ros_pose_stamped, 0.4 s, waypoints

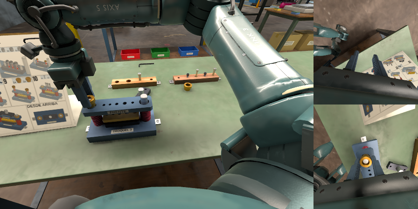R 446 -31 137, -1 -1 -100, 91 -42 0, 32. L 389 360 239, 0 0 -100, 94 34 0, 40. Base. Head -32 43. Camera 99 -44 381, 62 -39 -68, -53 -85 0
right_pose: {position: {x: 0.4457, y: -0.0310, z: 0.1370}, orientation: {x: 0.841, y: 0.540, z: -0.005, w: 0.002}}
right_gripper: {position: 0.0318}
left_pose: {position: {x: 0.3886, y: 0.3600, z: 0.2386}, orientation: {x: -0.573, y: -0.820, z: 0.000, w: 0.003}}
left_gripper: {position: 0.0399}
base: {forward: 0.0000, left: 0.0000, turn_left: 0.000}
head: {pan: -0.558, tilt: 0.751}

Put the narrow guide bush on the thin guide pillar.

right_pose: {position: {x: 0.4461, y: -0.0302, z: 0.1273}, orientation: {x: 0.781, y: 0.624, z: -0.003, w: 0.002}}
right_gripper: {position: 0.0222}
left_pose: {position: {x: 0.3888, y: 0.3601, z: 0.2384}, orientation: {x: -0.572, y: -0.820, z: 0.000, w: 0.003}}
base: {forward: 0.0001, left: 0.0002, turn_left: 0.000}
